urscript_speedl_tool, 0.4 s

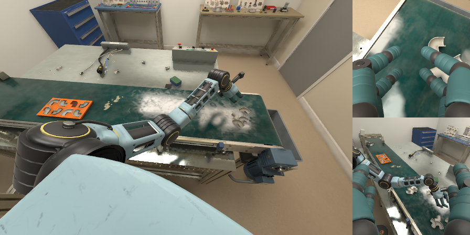R 342 25 92, -75 17 63, 63 -9 77, 112, tips 19 -66 131, 19 66 131, -19 66 131, -19 -66 131. L 320 460 470, 66 70 27, 39 -1 -92, 26, tips 19 21 131, 19 -21 131, -19 -21 131, -19 21 131. Base. Head 30 55. Camera 559, 0 82 57, 100 0 0

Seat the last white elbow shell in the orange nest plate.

speedl(in_tool([-0.010, 0.011, -0.022, 0.00, 0.01, 0.01]), a=5) # right
rq_move(0) # right
set_thumb([0.000, 0.000, 0.000]) # right
set_index([0.000, 0.000, 0.000]) # right
set_middle([0.000, 0.000, 0.000]) # right
set_ring([0.000, 0.000, 0.000]) # right
speedl(in_tool([0.008, 0.011, 0.013, 0.00, -0.01, 0.00]), a=5) # left
rq_move(196) # left
set_thumb([0.000, 0.000, 0.000]) # left
set_index([0.000, 0.000, 0.000]) # left
set_middle([0.000, 0.000, 0.000]) # left
set_ring([0.000, 0.000, 0.000]) # left
set_base([0.063, -0.168, 0.004])
set_head([0.00, 0.00])
